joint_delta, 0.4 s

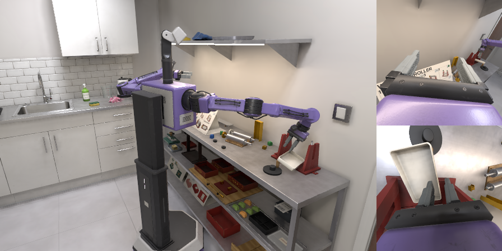R joints 100 75 61 52 80 117 110, 415 -613 115, -17 37 -92, -3 93 38, 28. L joints 114 104 84 131 -27 -34 139, 462 249 435, 65 -76 -7, -76 -64 -7, 94. Torso joints 819. Base. Camera -835 -1153 691, 63 70 -33, 74 -68 -2

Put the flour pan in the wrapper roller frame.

R488505504511515479516500 B500500500
